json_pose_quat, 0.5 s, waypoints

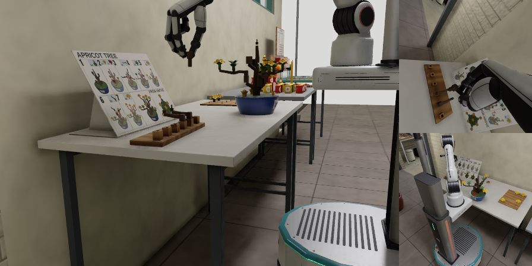R 538 480 996, 12 -12 -99, 74 67 0, 7, tips 21 49 177, 34 78 178, 9 78 178, -14 61 80, -31 59 72. Base. Camera 70 1471 945, 39 -90 -19, -92 -39 -2
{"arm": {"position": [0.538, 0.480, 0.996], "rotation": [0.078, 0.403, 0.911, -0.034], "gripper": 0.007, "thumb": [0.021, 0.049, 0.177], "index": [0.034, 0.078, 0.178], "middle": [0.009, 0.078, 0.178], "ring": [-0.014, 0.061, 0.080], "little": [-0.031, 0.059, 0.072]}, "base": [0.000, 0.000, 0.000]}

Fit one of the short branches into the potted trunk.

{"arm": {"position": [0.518, 0.406, 1.025], "rotation": [0.073, 0.569, 0.817, -0.057], "gripper": 0.000, "thumb": [0.026, 0.075, 0.168], "index": [0.031, 0.064, 0.173], "middle": [0.008, 0.067, 0.173], "ring": [-0.015, 0.062, 0.079], "little": [-0.030, 0.059, 0.072]}}
